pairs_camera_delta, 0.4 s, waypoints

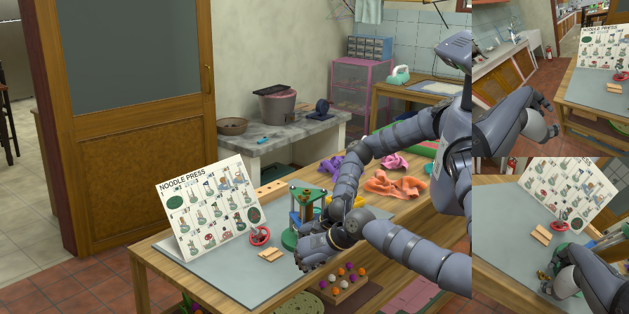R 242 319 1677, 3 93 38, -71 -25 66, 15, tips 15 25 124, 15 68 125, 6 44 74, -10 40 66, -21 39 60. L 192 273 1301, 7 68 73, 100 0 -9, 15, tips 15 -26 124, 15 -68 125, 7 -43 74, -10 -40 66, -22 -39 59. Base. Camera 978, -3 -93 -37

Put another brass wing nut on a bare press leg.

R: position x=+0 y=+21 z=+9 rotation rx=-0.1 ry=-0.4 rz=-0.2 grip=+1 thumb thumb_x=+1 thumb_y=+0 thumb_z=+0 index index_x=+0 index_y=+0 index_z=+0 middle middle_x=+0 middle_y=+0 middle_z=-1 ring ring_x=+0 ring_y=+1 ring_z=-1 little little_x=+0 little_y=+0 little_z=+0 | L: position x=+0 y=+0 z=+0 grip=+1 thumb thumb_x=+0 thumb_y=+0 thumb_z=+0 index index_x=+0 index_y=+0 index_z=+0 middle middle_x=+0 middle_y=+0 middle_z=+0 ring ring_x=+0 ring_y=+0 ring_z=+0 little little_x=+0 little_y=+0 little_z=+0 | base forward=+0 left=+0 turn_left=+0.0
